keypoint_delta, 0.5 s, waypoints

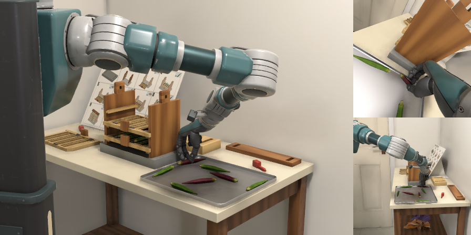R 41 538 1589, -2 100 2, -71 -3 71, 9, tips 16 39 124, 24 69 125, 6 57 125, -10 41 64, -22 39 58. Base. Camera 1342, 0 25 97, 100 0 0

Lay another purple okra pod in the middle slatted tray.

R501496499497500501508501490t500504498i500496500m500497499r500501494l501501495 B500500500
